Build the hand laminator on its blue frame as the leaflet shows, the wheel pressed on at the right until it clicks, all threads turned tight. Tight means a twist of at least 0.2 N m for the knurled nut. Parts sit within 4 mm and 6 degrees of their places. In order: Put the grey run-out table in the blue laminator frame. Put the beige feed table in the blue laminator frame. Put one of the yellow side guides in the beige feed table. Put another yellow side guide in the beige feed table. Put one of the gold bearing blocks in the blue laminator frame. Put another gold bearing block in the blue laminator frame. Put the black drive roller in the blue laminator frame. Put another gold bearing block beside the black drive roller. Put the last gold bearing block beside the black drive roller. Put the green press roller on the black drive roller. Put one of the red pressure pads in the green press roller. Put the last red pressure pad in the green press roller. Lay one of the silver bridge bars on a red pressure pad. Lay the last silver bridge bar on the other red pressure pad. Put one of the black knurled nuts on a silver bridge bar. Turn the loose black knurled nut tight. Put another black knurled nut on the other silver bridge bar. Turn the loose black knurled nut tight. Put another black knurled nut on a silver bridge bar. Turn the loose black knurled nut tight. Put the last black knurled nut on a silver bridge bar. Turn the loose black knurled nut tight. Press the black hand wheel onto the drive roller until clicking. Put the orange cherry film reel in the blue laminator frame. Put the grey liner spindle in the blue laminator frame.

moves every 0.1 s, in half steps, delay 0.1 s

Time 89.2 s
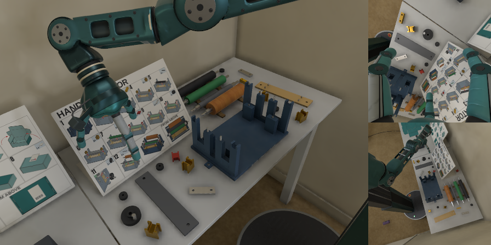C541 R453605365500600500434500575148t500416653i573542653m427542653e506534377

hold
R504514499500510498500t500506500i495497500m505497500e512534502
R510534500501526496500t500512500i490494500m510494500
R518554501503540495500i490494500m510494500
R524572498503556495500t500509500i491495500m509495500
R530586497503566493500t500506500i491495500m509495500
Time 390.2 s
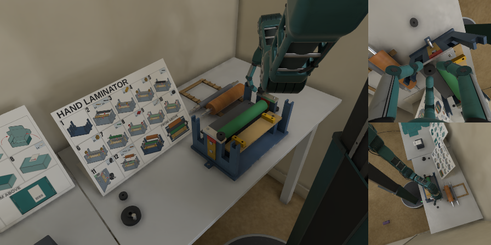C541 R563634450496599487467486407034t500475652i522513653m478512653e550574375

hold
hold
R500500500498504500500t500505500i495497500m505497500
R500498500500510500500
R500498498500522500500t500505500
R499500496500536500500t500502500i497498499m503498499
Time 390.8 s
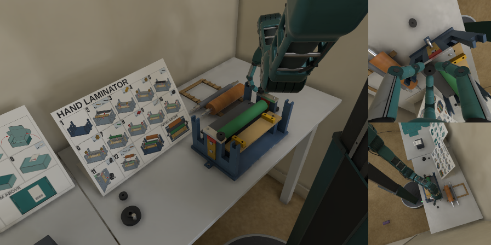C541 R563633450494599487459486410025t500479653i518510653m482510653e550574376

R497500496500570500500t500505498i494496497m506496497
R497500496500602500500t500508496i490494495m510494495
R497500496500616500500t500510495i490494495
R498500498498618500500
R498500498498618500500
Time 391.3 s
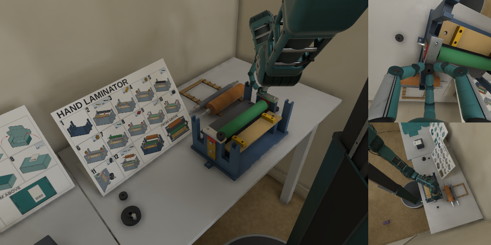C541 R563634450486599497404485475021t500479652i516509652m485509652e548570381

R498500498498620500500
R498500498498620500500
R498498498498620500500
R498498500498618500500
R498500500498618500500
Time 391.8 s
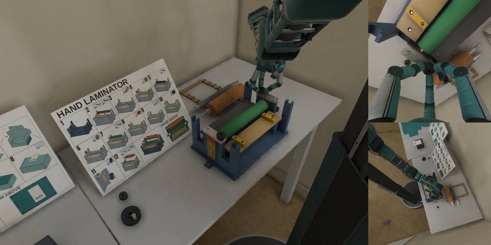C541 R563634450491599511435485574021t500479652i516509652m485509652e550559392

R498498500498618502500i492494496m507495496
R498498500500620502500i492494496m507494496
R498498502500620502500i492494496m507494496
R498498502500618502500i492493496m507494496
R500498502500618502500i492493496m507494496
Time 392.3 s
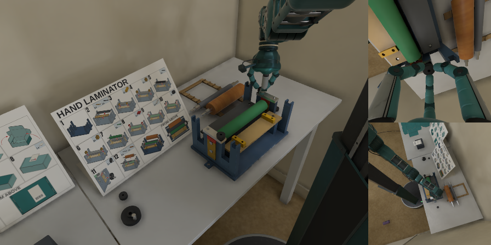C541 R563634450506599514537485592021t500479652i516509652m484509652e555553397

R500498502500620500500i493493496m507494496
R500500502500620500500i493493496m507494496
R500500502502618502500t500510496i493493496m507494496
R502498500502618502500i493493496m507493496
R502500500500618500500i493493496m507493496
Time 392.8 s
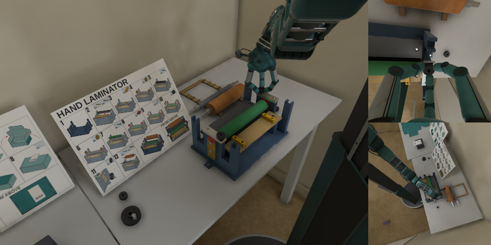C541 R563634450515599501599485508021t500479652i516509652m484509652e557564387

R502500500500618500500i493493496m507493496
R502500498502620500500i493493496m507493496
R502500498502620500500i493493496m507493496
R500500498500618500500i493493496m507493496
R500500500500618500500i493493496m506493496
